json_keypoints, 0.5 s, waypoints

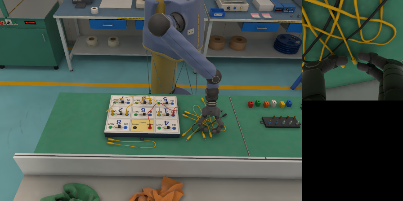R 760 -586 17, 33 -27 -91, 84 53 14, 23, tips 0 -23 158, 15 22 160, -15 22 160. Base. Camera 1166 -1551 1194, -50 53 -68, 71 70 2
{"arm": {"points": [720.4, -553.5, 125.6, 741.7, -597.1, 13.8, 777.4, -574.4, 20.0], "thumb": [0.0, -23.2, 158.4], "index": [15.2, 22.0, 159.9], "middle": [-15.2, 22.0, 159.7]}, "base": [0.0, 0.0, 0.000]}

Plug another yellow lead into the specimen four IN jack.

{"arm": {"points": [733.8, -563.8, 121.1, 755.5, -607.1, 9.2, 791.0, -584.6, 15.5], "thumb": [0.0, -22.8, 157.9], "index": [15.2, 22.1, 159.9], "middle": [-15.2, 22.4, 159.7]}, "base": [0.1, 0.1, 0.000]}
